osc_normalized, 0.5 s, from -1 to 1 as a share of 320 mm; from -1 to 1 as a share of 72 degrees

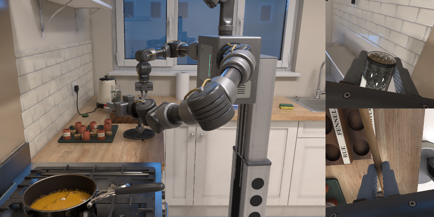R 390 -528 1052, 0 0 -100, -100 -4 0, 11. L 531 154 1209, 60 -80 -4, 80 60 0, 42. Base. Camera 459 1307 1496, -10 -96 -26, -99 10 1

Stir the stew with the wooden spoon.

[0.003, 0.000, -0.001, 0.000, 0.000, 0.000, 1.00, -0.001, 0.004, 0.000, 0.000, 0.000, 0.000, 0.40, 0.000, 0.000, 0.174]
